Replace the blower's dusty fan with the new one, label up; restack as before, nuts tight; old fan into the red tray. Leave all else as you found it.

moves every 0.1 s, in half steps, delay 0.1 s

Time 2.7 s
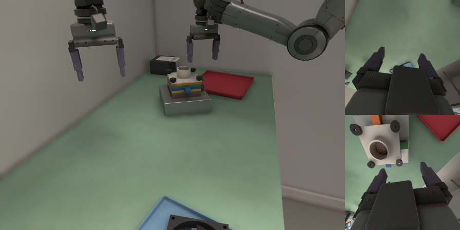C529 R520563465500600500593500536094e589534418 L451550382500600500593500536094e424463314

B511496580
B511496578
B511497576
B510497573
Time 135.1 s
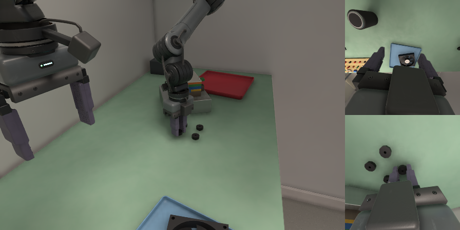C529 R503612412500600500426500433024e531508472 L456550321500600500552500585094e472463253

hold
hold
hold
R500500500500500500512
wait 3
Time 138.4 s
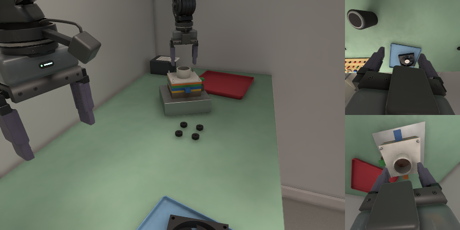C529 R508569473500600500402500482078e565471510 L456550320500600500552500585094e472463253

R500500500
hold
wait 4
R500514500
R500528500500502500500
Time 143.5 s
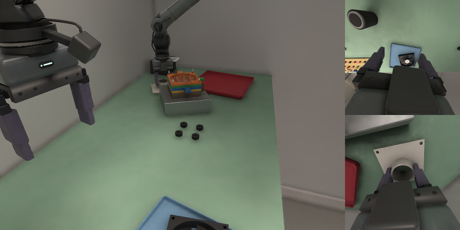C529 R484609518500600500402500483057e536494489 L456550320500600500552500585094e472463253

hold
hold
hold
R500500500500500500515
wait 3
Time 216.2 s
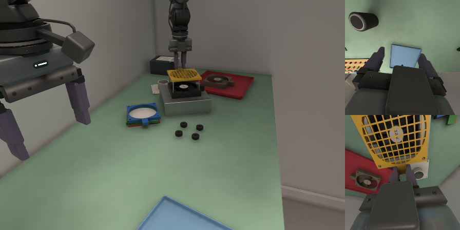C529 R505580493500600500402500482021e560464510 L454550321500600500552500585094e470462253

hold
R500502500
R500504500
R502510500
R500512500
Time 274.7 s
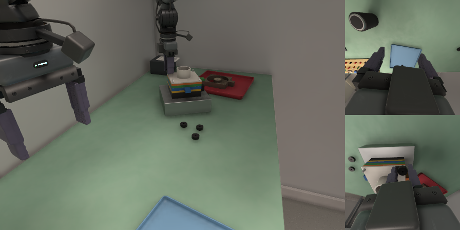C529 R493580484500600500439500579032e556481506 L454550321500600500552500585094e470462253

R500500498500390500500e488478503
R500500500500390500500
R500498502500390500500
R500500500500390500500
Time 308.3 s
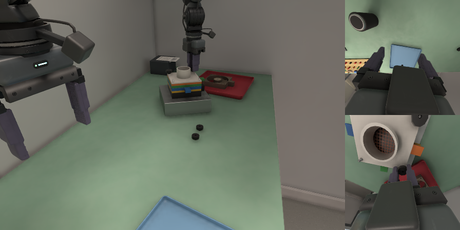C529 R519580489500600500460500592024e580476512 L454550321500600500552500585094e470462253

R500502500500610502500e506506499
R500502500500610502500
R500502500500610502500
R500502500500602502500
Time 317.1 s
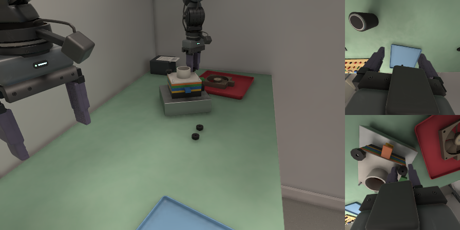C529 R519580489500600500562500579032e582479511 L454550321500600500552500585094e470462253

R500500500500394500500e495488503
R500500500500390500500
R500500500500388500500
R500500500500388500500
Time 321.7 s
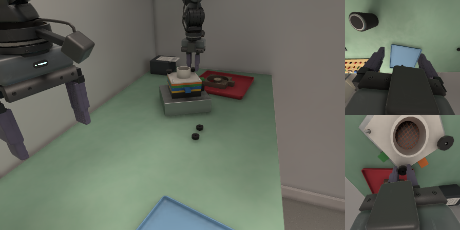C529 R519580489500600500418500557024e579475512 L454550321500600500552500585094e470462253

R500500500500612502500e506506499
R500500500500610502500
R500500500500610502500
R500500500500612502500
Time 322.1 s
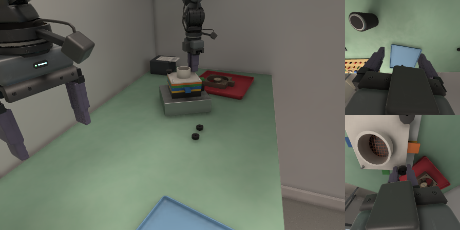C529 R519580489500600500490500599024e581477511 L454550321500600500552500585094e470462253

R500500500500612500500
R500500500500612500500e504504499
R500500500502604500500
R500498500502564500500
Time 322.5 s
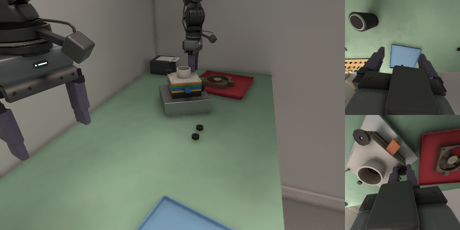C529 R519580489500600500567500574024e582478511 L454550321500600500552500585094e470462253

hold
hold
R500498500500500500500
hold
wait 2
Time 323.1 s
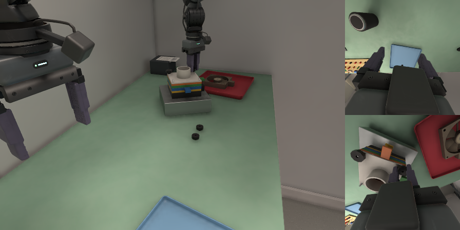C529 R519580489500600500574500568024e582479511 L454550321500600500552500585094e470462253

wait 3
R500496500
hold
hold
R500496500502500500510
R500496500502500500508
hold
hold
R500500500500500500500
hold
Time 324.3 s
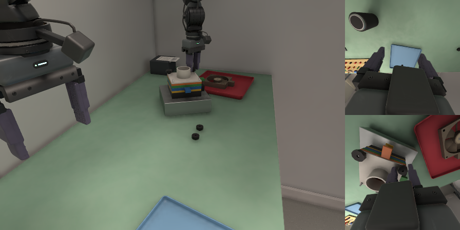C529 R519580489500600500574500568032e582479511 L454550321500600500552500585094e470462253

R500500500500474500500
R500500500500430500500
R500500500500400500500
R500500500500390500500e495488503
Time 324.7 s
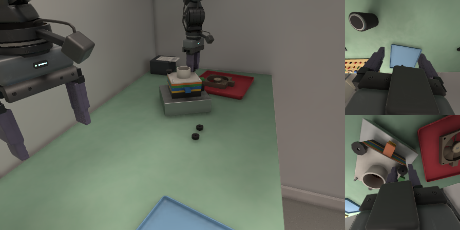C529 R519580489500600500545500589032e582478511 L454550321500600500552500585094e470462253

R500500500500388500500
R500500500500388500500
R502500500502388500500e492490502
R500500500502388500500
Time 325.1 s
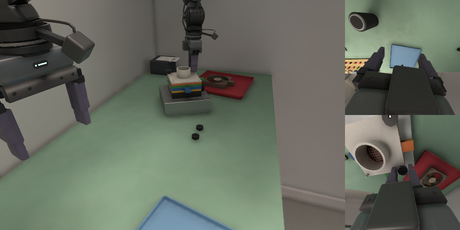C529 R519580489500600500462500593032e580476512 L454550321500600500552500585094e470463253

R500500500500390500500
R500500500500390500500e494490501
R500500500500388500500
R500500500500388500500
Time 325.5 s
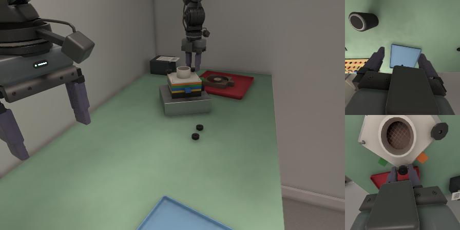C529 R519580489500600500405500532032e579474512 L454550321500600500552500585094e470463253

R500500500500388500500e492486502
R500500500500388500500
R498500500500388500500
R502500500500390500500
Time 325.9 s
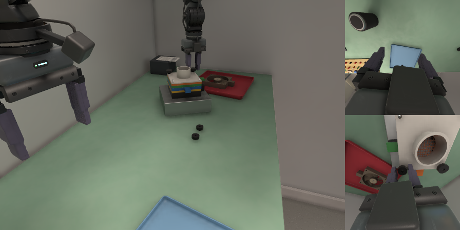C529 R519580489500600500414500449032e577471512 L454550321500600500552500585094e470462253

R500500500500390500500e490484502
R500500500500388500500
R498498500500388500500
R502500500500388500500
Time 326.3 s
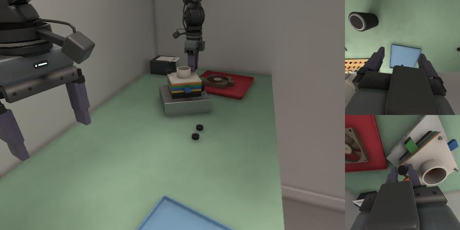C529 R519580489500600500492500400032e575469513 L454550321500600500552500585094e470463253

R500500500500390500500
R500500500500390500500e492484502
R500500500500414500500
R500500500500458500500
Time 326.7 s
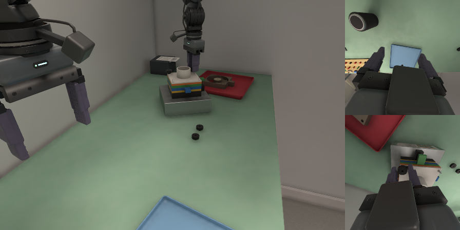C529 R519580489500600500560500420032e574466513 L454550321500600500552500585094e470462253

R500500500
hold
hold
hold
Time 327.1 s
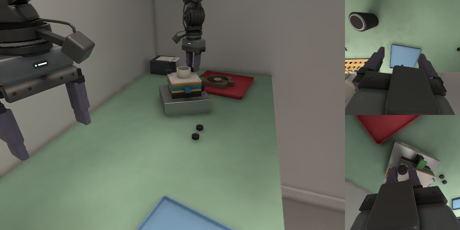C529 R519580489500600500568500427032e574466513 L454550321500600500552500585094e470462253

hold
R500502502
hold
hold
hold
R500500500500500500468
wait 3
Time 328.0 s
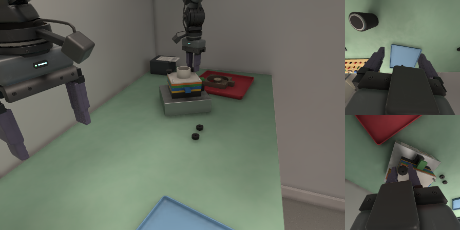C529 R519580489500600500568500426026e574466513 L454550321500600500552500585094e470462253

hold
hold
R500500500500526500500
R500500500500574500500
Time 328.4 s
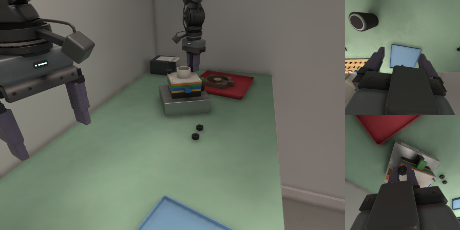C529 R519580489500600500566500425024e574466513 L454550321500600500552500585094e470462253

R500500500500606500500
R500500500500616500500e508508500
R500500500500616500500
R500500500500616500500
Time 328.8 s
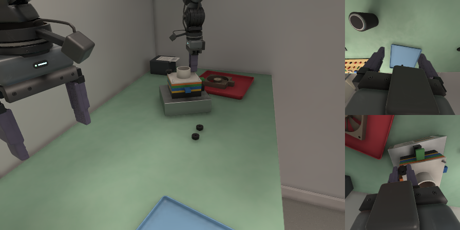C529 R519580489500600500482500402024e576469513 L454550321500600500552500585094e470462253

R500500500500618500500
R500500500500618500500e506510499
R500500500500616500500
R500502500500616500500
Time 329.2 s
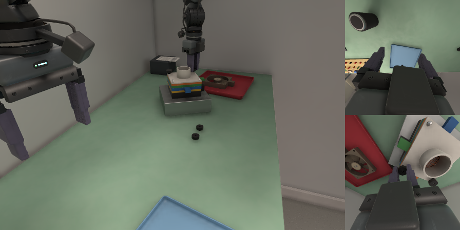C529 R519580489500600500417500444024e578472512 L454550321500600500552500585094e470462253

R500502500500616500500
R500504500500616500500e504508499
R500506500500616500500
R500506500500618500500
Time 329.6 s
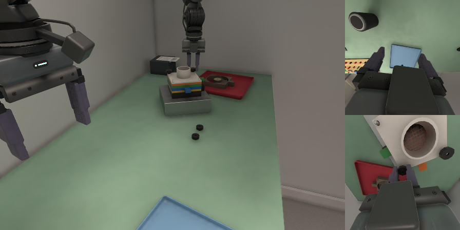C529 R519580489500600500404500529024e579474512 L454550321500600500552500585094e470462253

R500508500500612500500
R500508500500600500500e504508499
R500508500500590500500e502506500
R500508500500584500500e504508499
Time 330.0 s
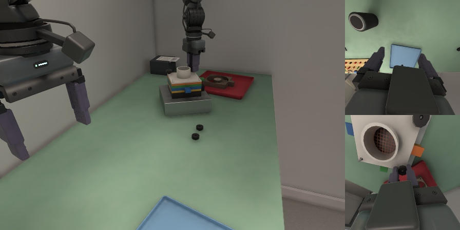C529 R519580489500600500455500589024e580476512 L454551321500600500552500585094e470463253

R500508500500578500500e501510498
R500508500500572500500e504506499
R500508500500566500500
R500508500500562500500
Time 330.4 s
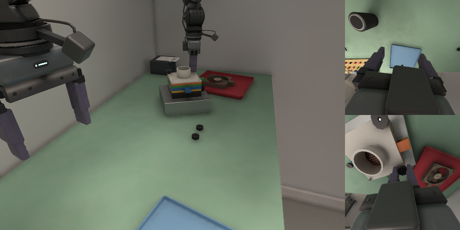C529 R519580489500600500511500599024e581477511 L454550321500600500552500585094e470463253

R500508500500554500500
R500508500500544500500
R500506500500530500500
hold
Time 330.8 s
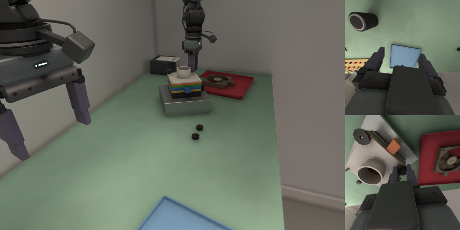C529 R519580489500600500548500588024e581478511 L454551321500600500552500585094e470463253

R500504500
R500502500
hold
R500500500
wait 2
R500500500500534500500
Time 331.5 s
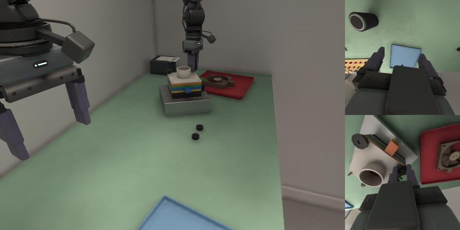C529 R519580489500600500549500587024e581479511 L454550321500600500552500585094e470463253

R500500500500564500500
R500500500500548500500
hold
hold
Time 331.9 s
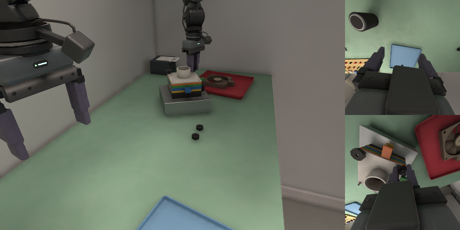C529 R519580489500600500573500568024e582480511 L454550321500600500552500585094e470463253

hold
R500500500500536500500
R500500500500566500500e502502500
R500500500500548500500
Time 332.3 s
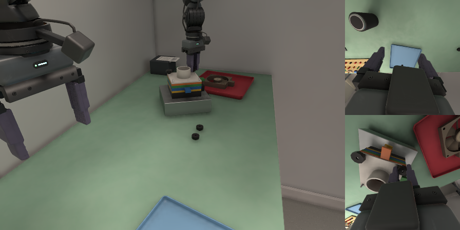C529 R519580489500600500584500554024e582480511 L454550321500600500552500585094e470463253

hold
hold
R500498500500504500512
hold
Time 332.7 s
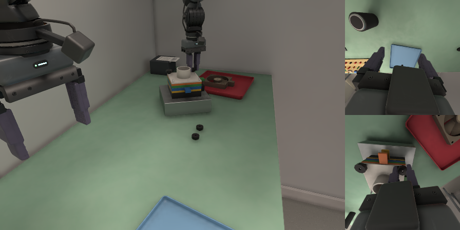C529 R519580489500600500591500543024e582480511 L454550321500600500552500585094e470463253

hold
hold
hold
R500500500500500500500
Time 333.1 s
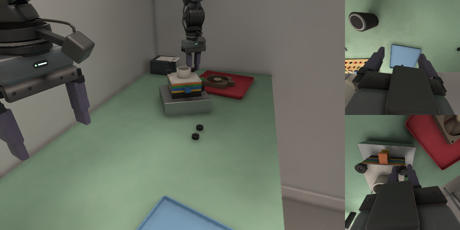C529 R519580489500600500591500542036e582480511 L454550321500600500552500585094e470463253

hold
hold
R500486500
R501470496500494500500
R501454479500462500500
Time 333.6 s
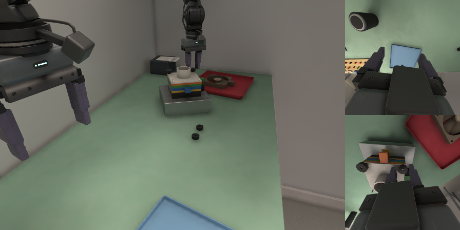C529 R519577489500600500590500543036e583479511 L454550321500600500552500585094e470463253

R500450459500428500500
R501464434500408500500e478488503
R502482413500398500500e457488502
R501492403500396500500e438484500
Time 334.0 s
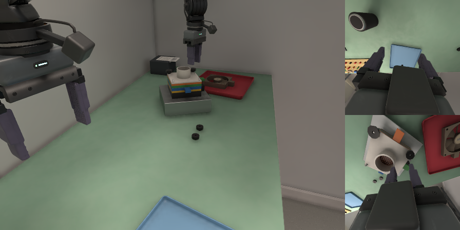C529 R520569472499600500535500594036e578476512 L454550321500600500552500585094e470463253

R501496403500396500500e425484495
R501498403500398500500e413484490
R504502404500398500500e407490481
R504514406500396500500
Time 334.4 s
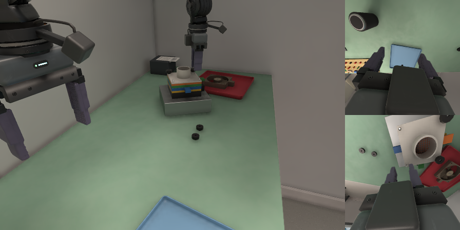C529 R521569453499600500466500594036e560472509 L454550321500600500552500585094e470462253

R503530411500396500500
R501548419500398500500
R501562428500398500500e429544453
R500572438500396500500e444548454
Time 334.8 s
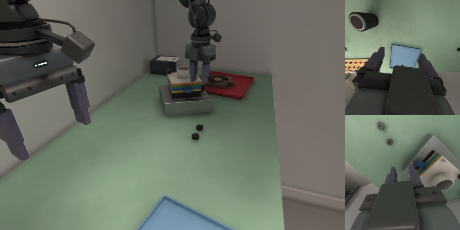C529 R521579435500600500409500542036e542481500 L454550321500600500552500585094e470462253

R500578449500396500500e463556456
R502580456500400500500
R501578463500406500500
R501564471500422500500
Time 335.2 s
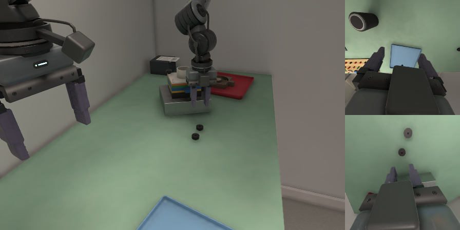C529 R522598424500600500408500460036e534492490 L454550321500600500552500585094e470462253

R501546477500442500500
R501528485500464502500
R500516492499480502500
R500508498500490500500
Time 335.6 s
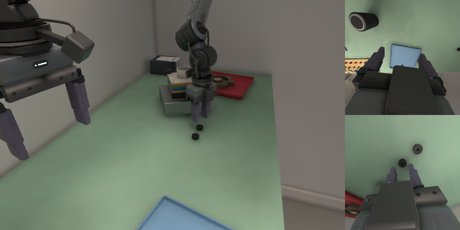C529 R522604421499600500421500439036e531496485 L454550321500600500552500585094e470463253

hold
hold
hold
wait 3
R500512502e498500499
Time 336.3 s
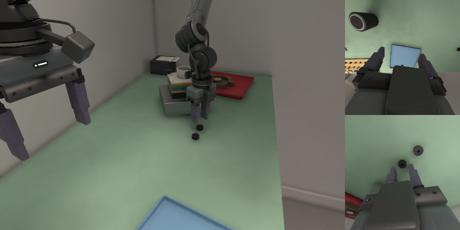C529 R522604421500600500422500438036e531496485 L454550321500600500552500585094e470463253

R502526501
R502534500
R502534500
R500526500498500500500
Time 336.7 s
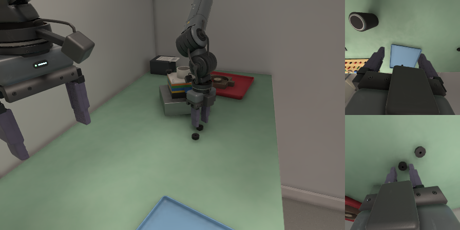C529 R522610421500600501422500438036e532499483 L454550321500600500552500585094e470463253

R498516500e513514501
R500508500e511512502
Re504504501
hold
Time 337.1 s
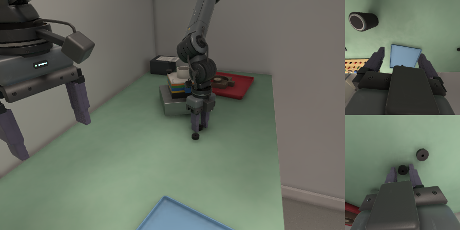C529 R522613421500600500422500438036e533501483 L454550321500600500552500585094e470463253

hold
R500500500500500500464
hold
hold
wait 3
